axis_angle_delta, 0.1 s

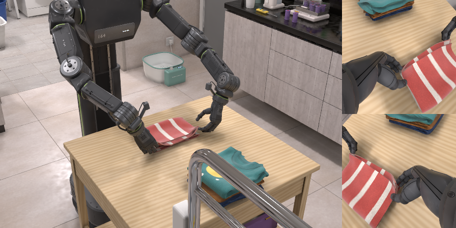R 591 -108 868, -61 46 -64, 78 20 -59, 28, tips 13 19 104, 18 60 105, 3 60 105, -10 60 102, -23 62 92. L 598 117 871, -61 -46 -65, -78 21 59, 28, tips 12 -19 104, 18 -60 105, 3 -60 105, -11 -60 102, -23 -62 92. Base. Camera 1777 -793 1776, -72 47 -50, 55 83 -1

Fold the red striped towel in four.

right position: 0.4 -1.2 0.5; rotation: -0.83 -0.56 0.03 0.1; gripper: 2.8; thumb: 0.0 0.0 0.0; index: 0.0 0.0 0.0; middle: 0.0 0.0 0.0; ring: 0.0 0.0 0.0; little: 0.0 0.0 0.0
left position: 0.5 1.3 0.6; rotation: 0.86 -0.47 0.20 0.2; gripper: 2.8; thumb: 0.0 0.1 0.0; middle: 0.0 0.0 0.0; ring: 0.0 0.0 0.0; little: 0.0 0.0 0.0
base: 0.0 0.0 0.0
